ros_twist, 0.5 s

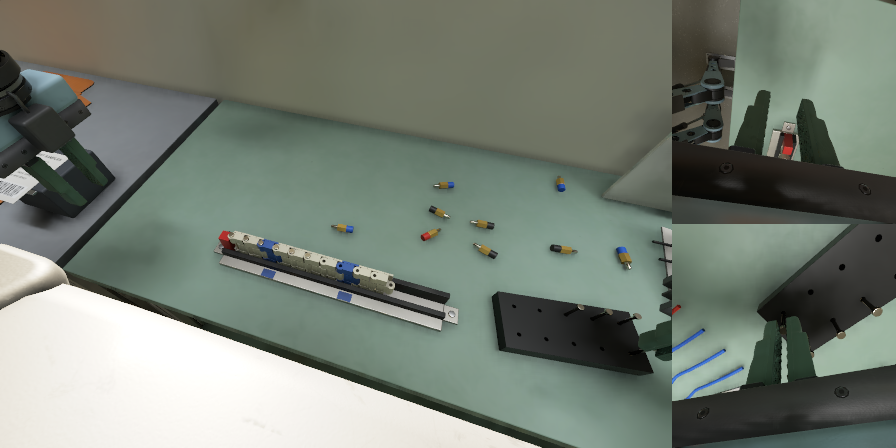R 386 -324 65, 0 0 -100, 35 94 0, 7. L 340 409 156, 0 0 -100, 100 -1 0, 26. Base. Head 17 54. Camera 190 21 434, 56 17 -81, 30 -95 0

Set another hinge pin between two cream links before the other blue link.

right_twist: {linear: {x: 0.000, y: 0.001, z: 0.104}, angular: {x: 0.00, y: 0.00, z: 0.00}}
right_gripper: {position: 0.000}
left_twist: {linear: {x: 0.000, y: 0.000, z: 0.000}, angular: {x: 0.00, y: 0.00, z: 0.00}}
left_gripper: {position: 0.026}
cmd_vel: {linear: {x: 0.000, y: 0.000}, angular: {z: 0.000}}
head: {pan: 0.00, tilt: 0.00}
